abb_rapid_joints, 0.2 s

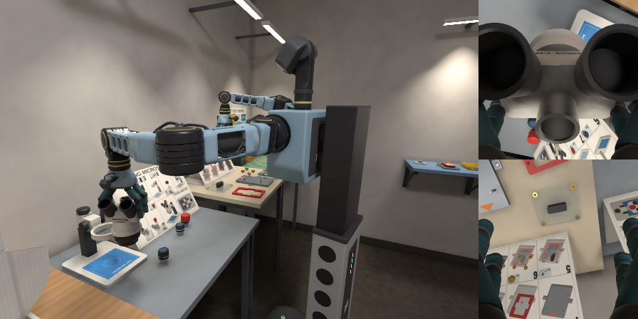R joints 109 27 -98 68 105 -97 -50, 564 -159 377, 0 0 -100, 0 100 0, 112, tips 19 -66 131, 19 66 131, -19 66 131, -19 -66 131. L joints 96 95 -97 102 -90 88 43, 387 499 240, 1 -1 -100, 81 58 0, 97, tips 18 56 131, 19 -57 132, -19 -57 132, -19 57 132. Torso joints 724. Base. Camera -309 814 559, 61 -76 -22, -78 -62 1
T_ROB_R: MoveAbsJ [108.9,26.9,-97.5,67.5,105.0,-97.4,-49.5], vmax, fine, tool0;
T_ROB_R: g_MoveTo 111.7;
T_ROB_R: Set_thumb [18.6,-65.8,131.2];
T_ROB_R: Set_index [18.6,65.7,131.2];
T_ROB_R: Set_middle [-18.6,65.7,131.2];
T_ROB_R: Set_ring [-18.6,-65.7,131.2];
T_ROB_L: MoveAbsJ [95.7,94.7,-97.0,102.3,-90.3,88.2,43.2], vmax, fine, tool0;
T_ROB_L: g_MoveTo 96.8;
T_ROB_L: Set_thumb [18.5,56.1,131.5];
T_ROB_L: Set_index [18.6,-57.0,131.8];
T_ROB_L: Set_middle [-18.6,-56.8,131.6];
T_ROB_L: Set_ring [-18.6,56.6,131.7];
Set_torso [723.8];
Set_base [0.0,0.0,0.0];

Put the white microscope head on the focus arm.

T_ROB_R: MoveAbsJ [108.9,27.1,-97.5,67.8,105.0,-97.4,-49.5], vmax, fine, tool0;
T_ROB_L: MoveAbsJ [96.2,90.7,-94.8,97.9,-89.7,90.3,59.8], vmax, fine, tool0;
T_ROB_L: g_MoveTo 82.2;
T_ROB_L: Set_thumb [18.5,24.0,132.2];
T_ROB_L: Set_index [18.6,-5.3,127.6];
T_ROB_L: Set_middle [-18.6,-4.8,127.2];
T_ROB_L: Set_ring [-18.6,5.2,127.3];
Set_base [0.0,0.1,0.0];
